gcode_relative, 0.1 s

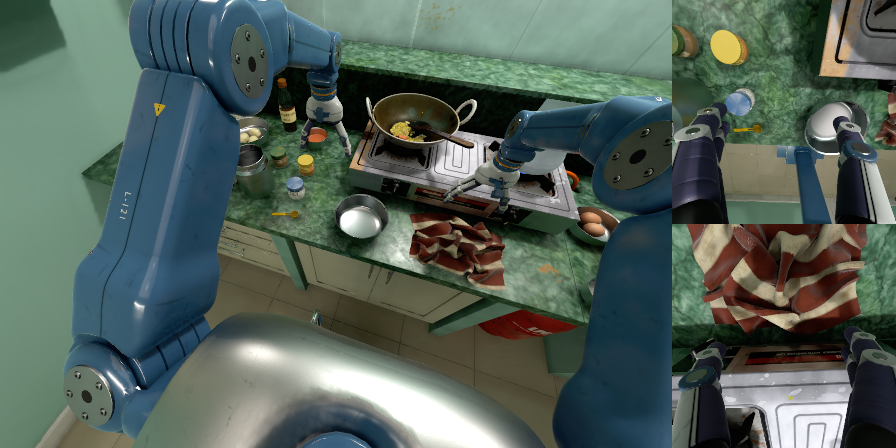R 659 -225 942, 0 0 -100, 0 100 0, 126, tips 0 -75 146, 12 74 147, -12 74 147. L 659 225 1030, 0 0 -100, 0 -100 0, 120, tips 0 66 150, 12 -71 148, -12 -71 148. Camera 145 22 1465, 51 18 -84, 32 -95 -1

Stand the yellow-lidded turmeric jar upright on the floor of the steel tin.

T1 G91 G1 X-0.6 Y0.0 Z0.0
T2 G91 G1 X0.1 Y0.0 Z0.0 A0.0 B0.0 C0.0 S0.0
T2 M100 (thumb) 0.0 -30.7 -13.4
T2 M100 (index) 0.0 23.9 -0.5
T2 M100 (middle) 0.0 23.9 -0.5
